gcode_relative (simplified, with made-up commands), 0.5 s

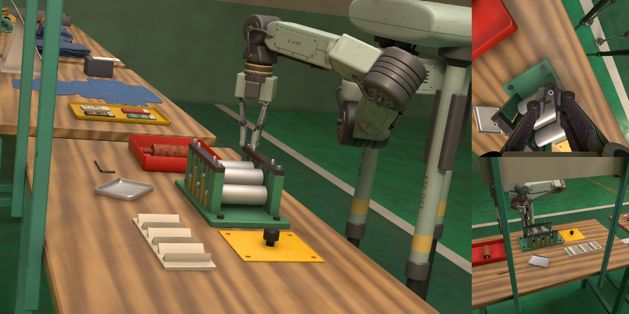R 499 -33 130, 0 0 -100, -81 58 0, 14. Base. Camera 1220 1562 474, -39 -90 -22, -92 37 13

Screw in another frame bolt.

G91 G1 X-0.1 Y1.2 Z-0.1 A-0.2 B-0.3 C63.7 S14.0
